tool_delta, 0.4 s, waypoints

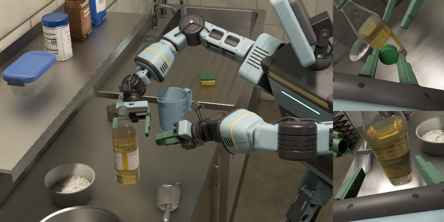R -147 987 1588, -3 37 -93, -100 7 6, 98. L -36 956 1493, -84 41 36, 54 70 47, 35. Camera 1125, -1 49 87, 100 3 0

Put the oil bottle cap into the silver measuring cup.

R569392481488476549500 L500500499500500500490
